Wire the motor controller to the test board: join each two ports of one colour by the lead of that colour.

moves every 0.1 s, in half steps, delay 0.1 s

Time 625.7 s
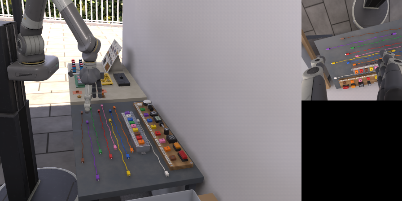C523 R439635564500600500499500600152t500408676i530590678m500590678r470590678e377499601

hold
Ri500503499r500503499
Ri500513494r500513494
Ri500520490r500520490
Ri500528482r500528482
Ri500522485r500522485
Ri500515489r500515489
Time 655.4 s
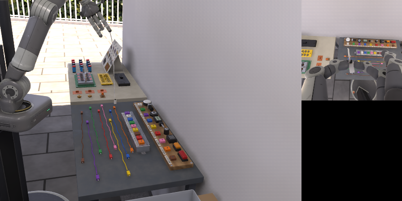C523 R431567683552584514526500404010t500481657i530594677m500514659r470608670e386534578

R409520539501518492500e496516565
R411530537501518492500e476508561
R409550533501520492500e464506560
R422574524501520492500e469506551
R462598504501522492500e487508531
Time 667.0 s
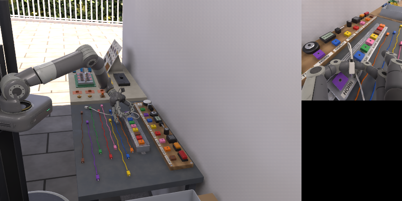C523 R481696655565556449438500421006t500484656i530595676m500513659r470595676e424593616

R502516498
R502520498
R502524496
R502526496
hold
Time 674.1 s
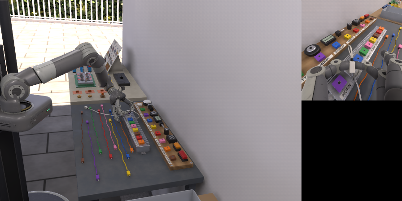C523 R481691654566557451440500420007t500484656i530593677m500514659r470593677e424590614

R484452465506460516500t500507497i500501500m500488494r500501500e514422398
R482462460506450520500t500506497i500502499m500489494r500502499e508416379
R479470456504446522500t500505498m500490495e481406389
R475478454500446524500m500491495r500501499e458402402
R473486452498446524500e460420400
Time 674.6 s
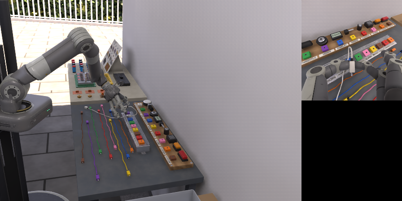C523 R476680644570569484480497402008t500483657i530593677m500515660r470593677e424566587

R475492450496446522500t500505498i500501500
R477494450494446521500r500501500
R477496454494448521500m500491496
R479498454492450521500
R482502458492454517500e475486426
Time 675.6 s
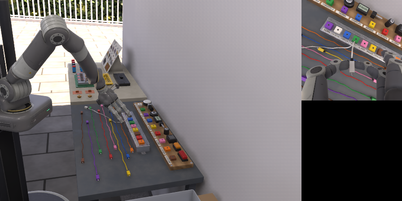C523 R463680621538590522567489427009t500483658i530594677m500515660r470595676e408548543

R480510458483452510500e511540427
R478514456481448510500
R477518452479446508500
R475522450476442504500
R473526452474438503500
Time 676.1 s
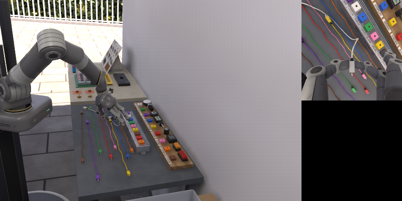C523 R456683609520596518594486469009t500483658i530594677m500515660r470595676e411559523

R473532454474438499500
R476538456476446496500e513526485
R478542460479454494500
R483548468485466495500
R487552475492482499500
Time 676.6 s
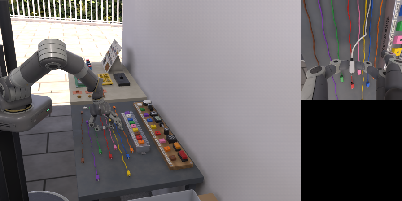C523 R449694596517598507596482523009t500483658i530594677m500515660r470595676e413567516

R492548485496494498500
R495538494
R498522498500500500500
hold
R500500500
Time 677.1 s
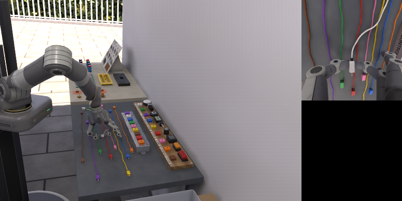C523 R448704593517598505594483529009t500483658i530594677m500515660r470595676e418573516

hold
hold
R500506500t500504498m500493496e504510496
R500514500m500494497
R500520500t500503498i500501499r500501500
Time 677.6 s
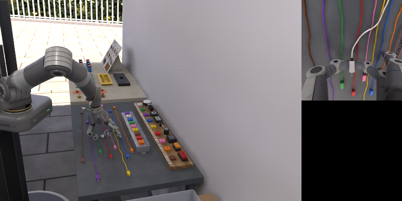C523 R448705593517598505594483529009t500483658i530594677m500515660r470595676e418574516

R500520500i500502499m500494497r500502499
R500518500i500504498m500495497r500503498
R500516500t500503499i500505498r500504498
R500510500i500505497m500495498r500505498
R500504498t500502499i500504498r500505498
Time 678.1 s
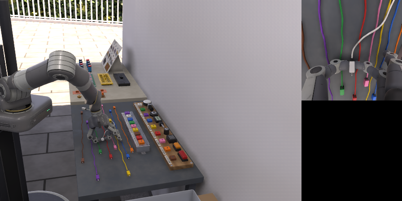C523 R448710593517598505594483529009t500483657i530599675m500516660r470598674e421578516

Ri500504498
R500502500r500502499
Ri500502499r500502499
hold
Rt500501500i500504498m500496498r500504497
Rt500497500i500511493m500501499r500512492
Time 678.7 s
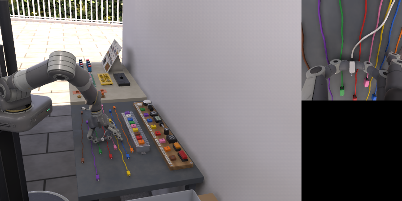C523 R448710593517599505594483529009t500483657i530603672m500516660r470603672e421578516

Rt500494501i500516489m500505500r500516489
Rt500493501i500515489m500506500r500518487
Rt500492501i500512490m500506500r500511491
Rt500493501r500507495
Rt500493501m500501500
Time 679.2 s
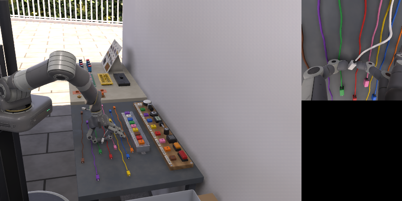C523 R448710593517599505594483529021t500478657i530622659m500522660r470623658e421578516

hold
Rt500495502
hold
Rt500497503
hold
R500494500
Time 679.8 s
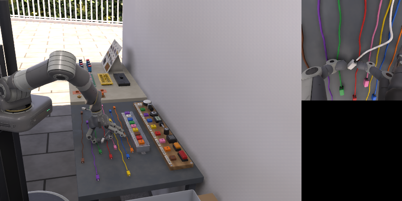C523 R448710593516599505594483529025t500474657i530624657m500522660r470625657e421578516

R500480500
R498470498498500504500t500499502e486482497
R500466498497500510500t500502500
R502466500496500517500t500503499
R500468500494500519500
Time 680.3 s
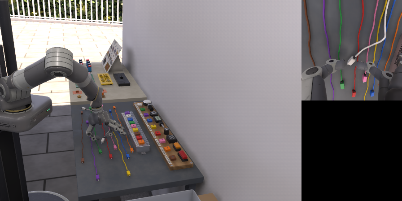C523 R448704593513599504595487529027t500472659i530624657m500522660r470625657e419574516

R500474502496500517500
R500480502497500510500t500501499
R500488500499500506500
hold
hold
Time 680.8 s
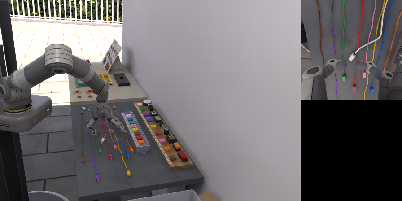C523 R447698593501600500596499529024t500475658i530624657m500522660r470625657e418572518

R500502500
R502506502500506500500
R504510502500516500500
R504514502500526500500
R504516504500534500500
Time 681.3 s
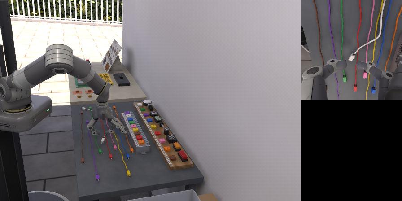C523 R448699593500600500597500523024t500475658i530624657m500522660r470625657e419572519

R502518504500542500500
R502518502500544500500
R502518500500540500500
R500518500500530500500
R500520500500518498500e511508507
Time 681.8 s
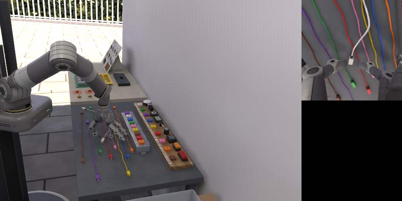C523 R449704594500600500599500485024t500475658i530624657m500522660r470625657e421570525

R500522500
R500522500500500500500
R500518500
R500508500
hold
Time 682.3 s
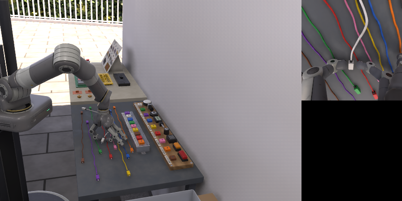C523 R449710594500600500597500477024t500475658i530624657m500522660r470625657e424573526

hold
Rt500504500m500495500
R500500502
Rt500504500m500495500
Rt500504500m500495500
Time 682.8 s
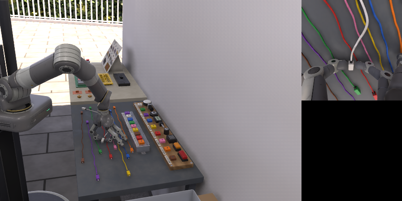C523 R449710594500600500597500477017t500478658i530624657m500519660r470625657e424573526

Rm500495500
Rt500503500m500495500
Rt500499499m500499499
Rt500502498i500498502m500495497r500498502
Rt500504498i500495505m500492496r500493506
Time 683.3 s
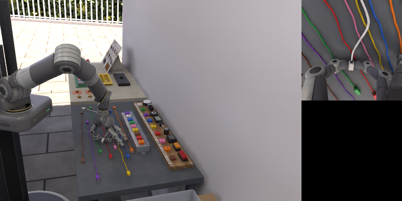C523 R449710594500600500597500477012t500480658i530624657m500515661r470625657e424573526

Rt500505498i500493506m500491496r500493506
Rt500505498i500492506r500492506
Ri500492506r500492506
R500500502i500492506r500492506
Ri500492505r500492505
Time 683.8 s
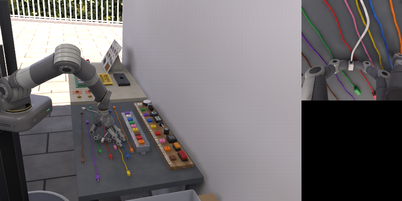C523 R449710594500600500597500477009t500481657i530615665m500513660r470615665e424573526

R500496500i500492505r500492505
R498490500t500505498i500492505r500492505
R498486500i500492505r500492505
R500484500i500492505r500492505
R502476500i500492504r500492504
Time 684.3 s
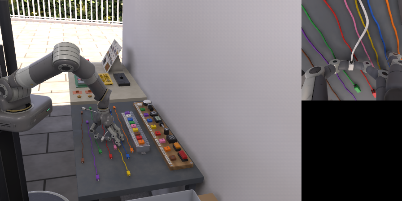C523 R449707595500600500597500477009t500481657i530604672m500513660r470604672e423572526

R500466500
R500464498i500495502r500495502
R500470498i500496502r500496502
R500482500
R500492500
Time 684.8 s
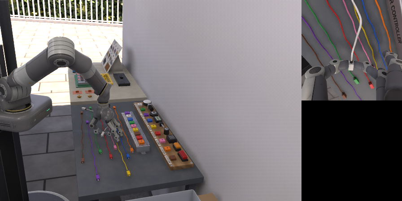C523 R449699594500600500597500477009t500481657i530596676m500513660r470596676e419566525

hold
hold
R500482502
R498462504500502500500
R497450510504512500500
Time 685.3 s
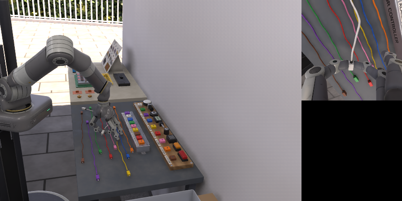C523 R449696595500600500597500477009t500481657i530595676m500513660r470595677e418565525

R498444518510522497500
R497444532518534494500
R496448541521546492500
R499456550523552488500
R504464558523554486500
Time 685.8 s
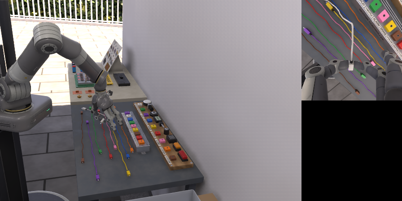C523 R448681603508599512585499448009t500481657i530595676m500513660r470595677e406553526

R506474558519550484500
R507482554516546482500
R509486547514542482500e457452597
R508490539511534485500e466468584
R510492535507530487500
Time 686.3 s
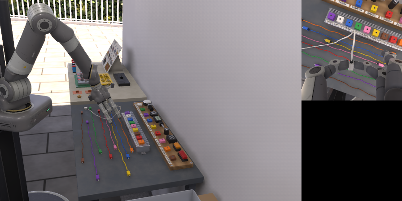C523 R451675618531593519554499416009t500481657i530595676m500513660r470594677e394538547

R512492535507530487500
R512492535507530487500
R513496533505530485500
R516496535504532483500
R516496537504532483500
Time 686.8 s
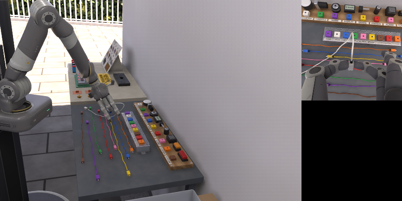C523 R454674628547587513528499404009t500481657i530595677m500513660r470594677e391535565

R524498542504538481500
R533500549502548476500
R540504554499554474500
R542508554497554472500
R547512548493556473500
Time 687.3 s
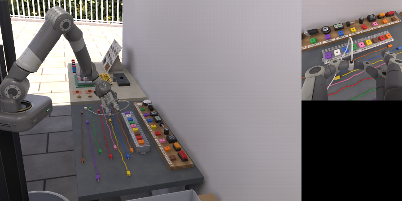C523 R464674640565576490485500401009t500481657i530595677m500513660r470594677e401543583

R551516543489556473500
R550522541490552477500
R548528535490542481500
R545534526490530485500e521592572
R538540518495516490500
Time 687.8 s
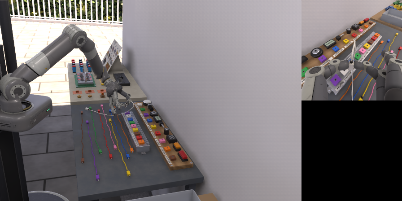C523 R478679651566559453442500418009t500481657i530595677m500513660r470594677e409567614

R527540511498506496500
R514532503
R506522499
hold
hold
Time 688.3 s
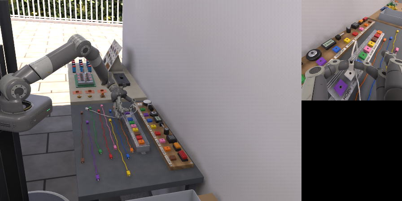C523 R483687653565556448438500422009t500481657i530595677m500513660r470594677e413581621

hold
R500500500
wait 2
R498510500t500504498
R496520502502500500500t500504499m500494497
R496522504t500503499i500501499r500501499
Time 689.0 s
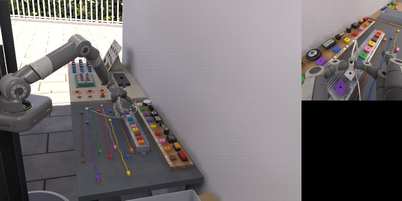C523 R483688653565556449438500421009t500481657i530595677m500513660r470594677e413581621

R496518502i500502499r500502499
R496514500i500504498m500495498r500504498
R496510502i500505498r500505498
R493506507i500505498r500505498
R489504509i500504498r500504498
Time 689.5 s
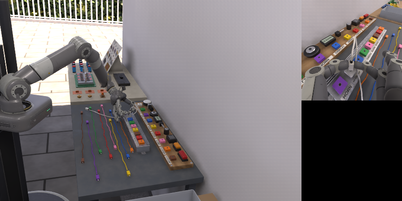C523 R482693654565556449438500421009t500481658i530598675m500514660r470598675e413584623

R489504509i500503498r500503498
R491504507i500503498r500503498
R496504502
R502502498i500502499r500502499
R504502498
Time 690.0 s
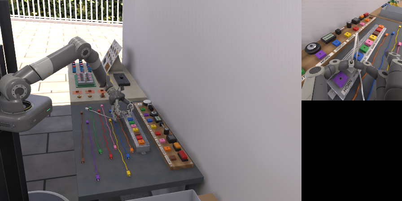C523 R479694656565556449438500421009t500481658i530603672m500514660r470603672e412585625

hold
hold
R502500498
hold
hold
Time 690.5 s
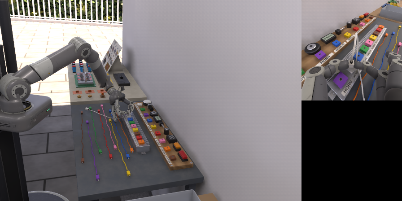C523 R480694655565556449438500421009t500481658i530604672m500514660r470604672e413585624

hold
hold
hold
hold
Rt500504498i500503498m500492496r500503498
Rt500511494i500504498m500482489r500504498
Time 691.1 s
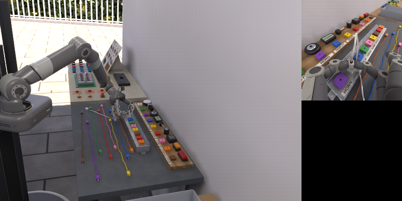C523 R480694655565556449438500421009t500481658i530604672m500514660r470604672e413585624

R500504498t500519489i500501499m500471479r500501499
R500506498t500522486i500495502m500467474r500496502
R500508500i500493504m500468475r500493504
R500512500i500493504m500467475r500492504
R502514500i500494503r500493504
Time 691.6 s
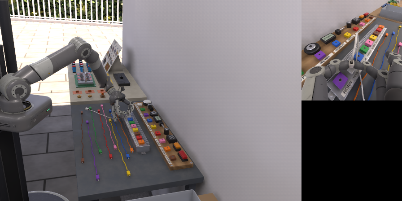C523 R480694655565556449438501421007t500482657i530602672m500513659r470603672e413585625

R504518500i500495503r500495503
R504522498
R504524498
R504520498
hold
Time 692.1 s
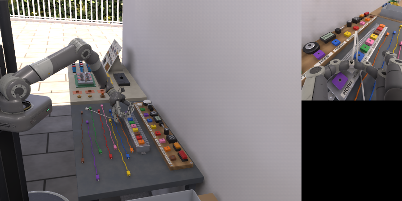C523 R480696655565556449438501421007t500483657i530596676m500513659r470596676e413587625

hold
hold
R502512498
R500506500
R500500500
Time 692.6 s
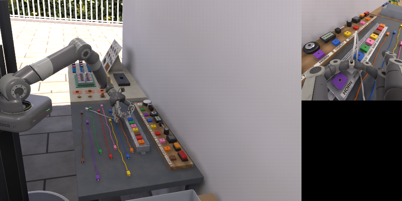C523 R480696655565557449438500421007t500483657i530596676m500513659r470596676e413586625

R500496500
R500496502
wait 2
Rt500511494m500481489
Rt500499500m500499500
Rt500498500m500501500
